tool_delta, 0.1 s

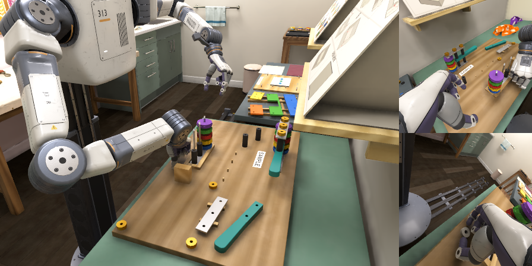R -88 553 828, 0 100 0, -2 0 100, 16, tips 17 25 106, 17 69 107, 7 43 74, -10 41 66, -21 39 59. L 52 373 1064, -29 91 -30, -72 0 69, 41, tips 15 -8 124, 15 -85 126, 6 -43 74, -10 -40 66, -21 -39 60. Base. Camera 567, 0 46 89, 100 1 0

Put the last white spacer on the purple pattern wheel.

R500500500500500500496t500505500i500496500m500500500r500500500l500500500 L500500500500500500499t500500500i500499500m500500500r500500500l500500500 B500500500
